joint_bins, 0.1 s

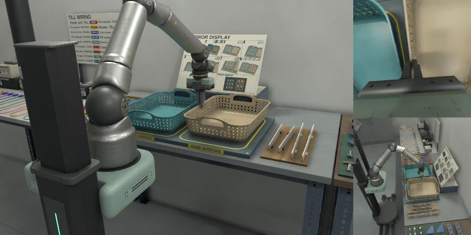R joints -16 40 -27 94 21 52 -17, 595 -29 79, 0 -1 -100, -3 -100 1, 6. Torso joints 517. Base. Camera -583 -575 479, 82 47 -33, 48 -88 -4

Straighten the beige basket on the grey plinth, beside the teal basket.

128 126 128 131 128 127 127 0 128 128 128 128
